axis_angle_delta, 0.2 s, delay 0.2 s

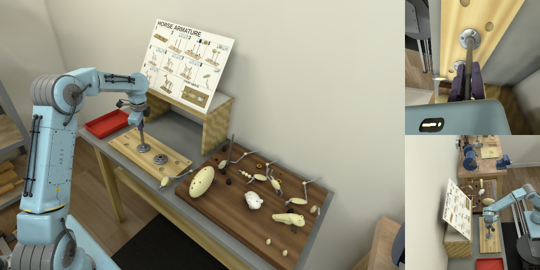R 565 230 110, 1 0 -100, 85 53 0, 12. Base. Camera 65 -464 714, 64 46 -61, 62 -78 6

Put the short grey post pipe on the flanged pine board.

position: 0.2 -0.3 0.0; rotation: 0.01 -0.01 -1.00 50.8; gripper: 0.0
base: 0.0 0.0 0.0
